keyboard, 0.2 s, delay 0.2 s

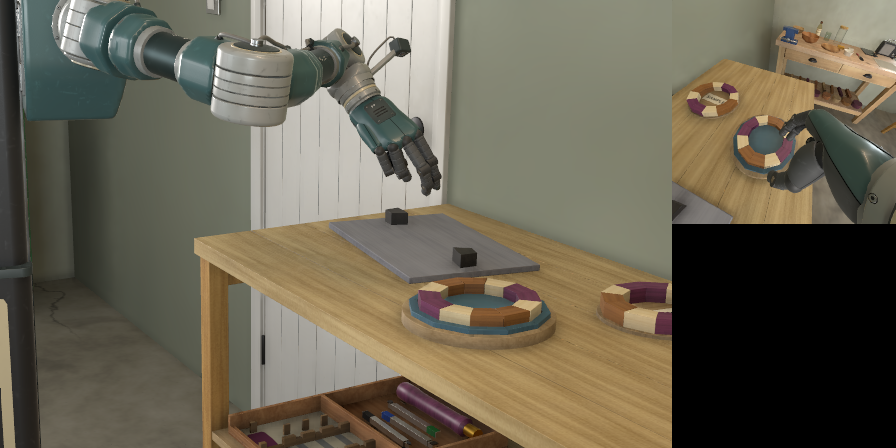R 130 361 1651, 37 91 18, 43 1 -90, 57, tips 15 10 124, 24 82 125, 6 83 126, -10 40 66, -21 39 59. Base. Camera 565, 0 25 97, 100 -2 0

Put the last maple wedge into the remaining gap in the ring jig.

esc
